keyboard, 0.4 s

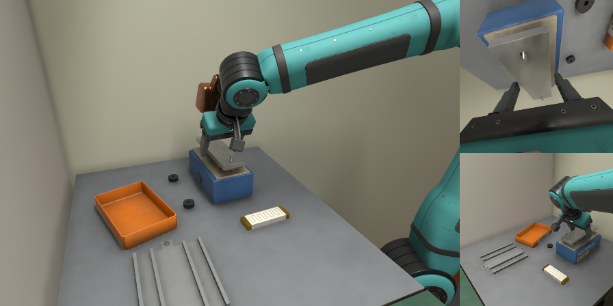R -26 303 688, -23 84 49, -91 -1 -41, 71. Camera 402, 0 42 91, 100 0 0

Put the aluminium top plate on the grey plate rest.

> x23
